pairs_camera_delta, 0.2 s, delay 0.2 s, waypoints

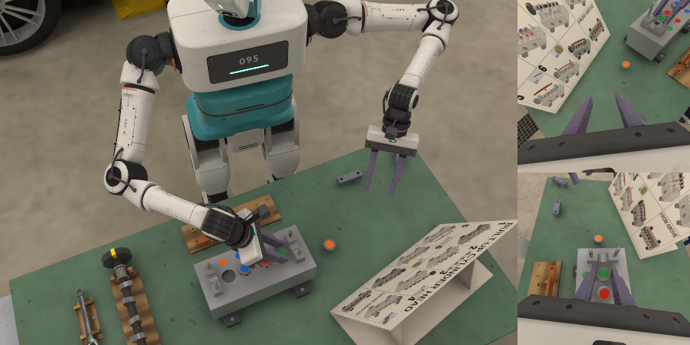R 55 203 1317, 55 35 76, 22 81 -54, 34. L 328 42 1393, -11 87 47, -97 -21 16, 54. Base. Camera 1342, -2 -54 -84

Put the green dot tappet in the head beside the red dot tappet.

R: position x=+0 y=+2 z=+2 rotation rx=+0.0 ry=-0.6 rz=+0.6 grip=-34 | L: position x=+0 y=+0 z=+0 rotation rx=-0.1 ry=+0.0 rz=+0.1 | base forward=+0 left=+0 turn_left=+0.0
